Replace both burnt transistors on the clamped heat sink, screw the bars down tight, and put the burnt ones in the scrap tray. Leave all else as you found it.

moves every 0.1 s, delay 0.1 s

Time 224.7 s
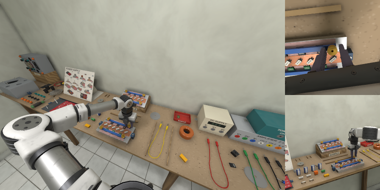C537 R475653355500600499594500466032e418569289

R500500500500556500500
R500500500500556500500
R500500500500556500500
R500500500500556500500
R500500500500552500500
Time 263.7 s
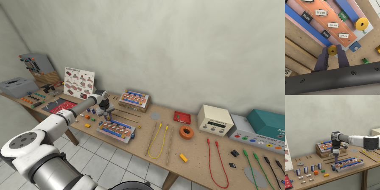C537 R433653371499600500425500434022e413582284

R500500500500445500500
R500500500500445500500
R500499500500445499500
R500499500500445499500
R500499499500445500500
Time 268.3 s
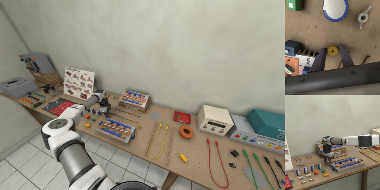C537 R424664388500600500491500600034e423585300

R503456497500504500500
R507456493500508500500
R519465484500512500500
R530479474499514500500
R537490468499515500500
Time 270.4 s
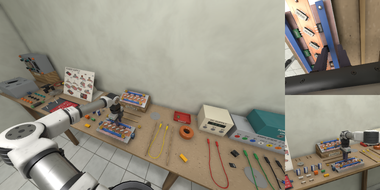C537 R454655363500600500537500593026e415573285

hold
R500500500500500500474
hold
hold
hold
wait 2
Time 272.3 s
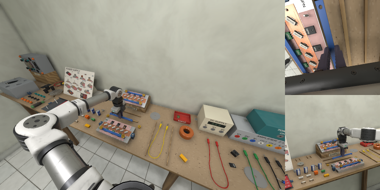C537 R457651374500600500537500593013e420573294

R500529500
R500517500
hold
R500501500
hold
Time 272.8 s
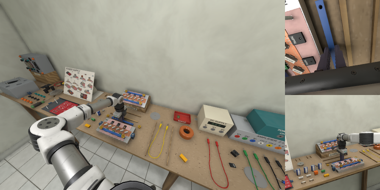C537 R457663375500600500537500593013e421579296

hold
R500502500500500500513
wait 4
R500500500
hold
hold
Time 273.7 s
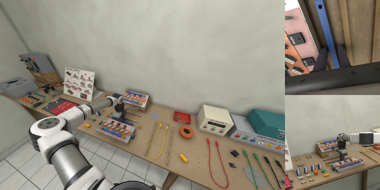C537 R457664375500600500537500593026e421579296

hold
R500482500500500500504e498494496
R500463500500503500500
R501455498500520500500
R503461493500539500500
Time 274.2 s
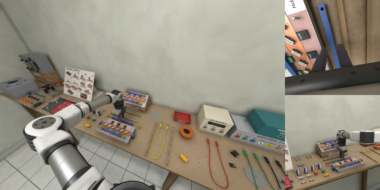C537 R457654375500600500540500591030e420577295

R507472484500552500500
R512481476500556500500
R515492469499558500500
R516500468499558500500
R513512472500557500500
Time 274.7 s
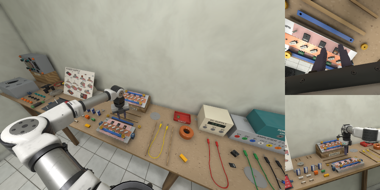C537 R462643365500600500597500522030e417571289

R510518478500553500500
R506515487499534500500
hold
R501501500500502500500
hold
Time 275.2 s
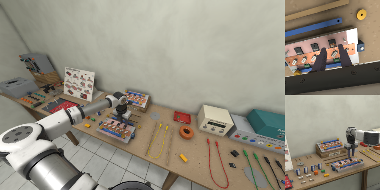C537 R466649357500600499593500463030e415574284

R500502500
R500511500
R500521500
R501523501
R500517501
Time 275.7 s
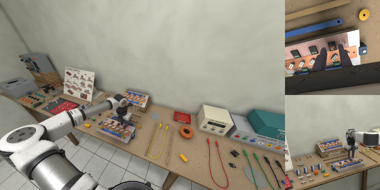C537 R466654357500600500593500463030e415576285

R500509500
hold
hold
R500500500500500500470
hold
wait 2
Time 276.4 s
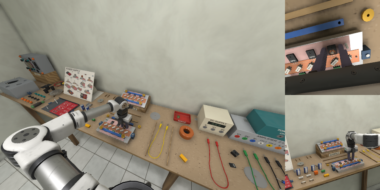C537 R466658357500600500593500463029e415579286

hold
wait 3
R500491500
R501480500500502500500
R506464501500510500500
R515456503500521500500e506483506
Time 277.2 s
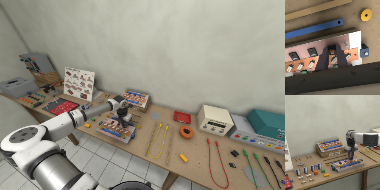C537 R466654357500600500593500462019e415577285

R535464507500534500500
R554481510499543500500
R566494513499547500500
R568498513500548500500
R567500513500548500500
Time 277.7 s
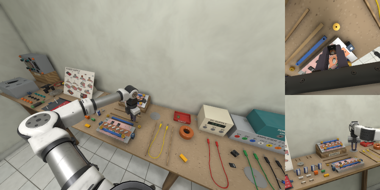C537 R486640361500600499555499417019e423572298

R567500513500548500500
R567500513500548499500
R568500513501548499500
R567500513501548499500
R567500514500548500500
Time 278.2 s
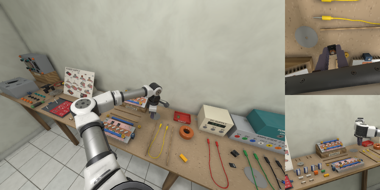C537 R520640368500600499474499404019e445575319

R567500514500548500500
R567500513501548500500
R567500513501548499500
R567500513501548499500
R567501513500548500500
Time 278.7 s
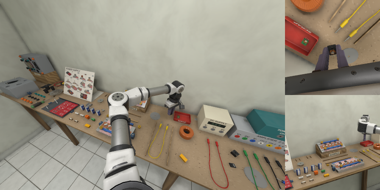C537 R554640375499600500410499456019e475578332

R565504513501547500500
R553514511501542500500
R537522508501535499500
R518518505501521499500
R506508503
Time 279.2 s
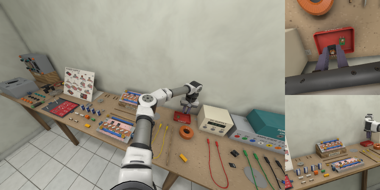C537 R583645380499600500405499531019e506583334

hold
hold
R500515501
R500529502
R500537502
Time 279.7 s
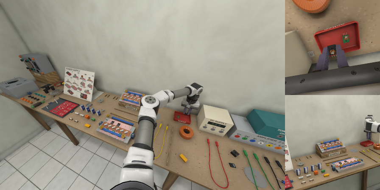C537 R585649381500600501407500537019e508585334

R500534502
R500526500
R500516500
R500506500
hold
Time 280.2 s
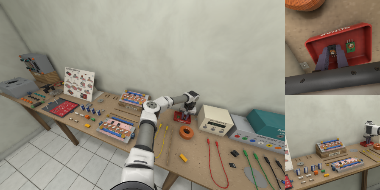C537 R585664381500600501407500537019e509593334

R500501500
hold
R500501500500500500510
R500501500500500500509
hold
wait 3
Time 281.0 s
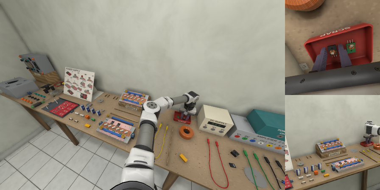C537 R585664381500600501407500537028e509593334

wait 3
R500482500500500500503
R500462500
R500444500
R500437499
R500433500499499500503
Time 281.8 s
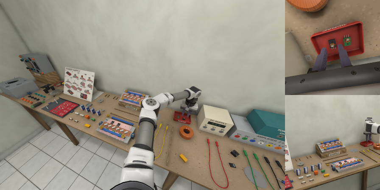C537 R585651381500600501407500537028e508586334

R501434497499496500500
R509446482500485500500
R518461464500473500500
R524479450500466501500
R528491443499465500500
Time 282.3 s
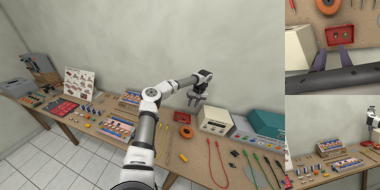C537 R589622374500600501402500518031e509571333

R530499439499465500500
R530501438499464500500
R530501438500464500500
R530501439500464500500
R530500439499465500500
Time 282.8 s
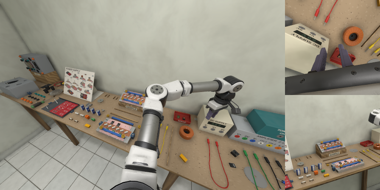C537 R603620344499600501410500457031e515566330

R530500439499465499500e529496490
R530501439499464499500
R530503440500464500500
R528512444500464500500
R524525452500466500500
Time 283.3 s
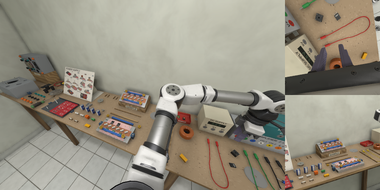C537 R619620313499600500452500413031e530563324

R514545472499478500500
R505558490499490499500
R500560500
R500551500
R500530500
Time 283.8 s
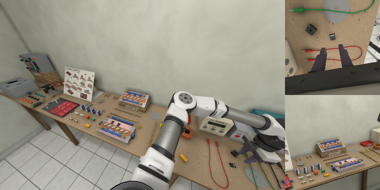C537 R625642300500600500483500401031e539572322

R500512500
hold
hold
R500516500
R499533500
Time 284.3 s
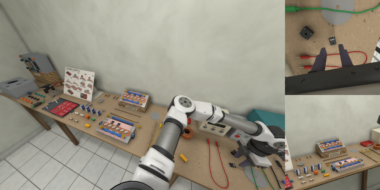C537 R626650300500600500483500402031e539576322

R499538500
R500529500
R500516499
hold
hold
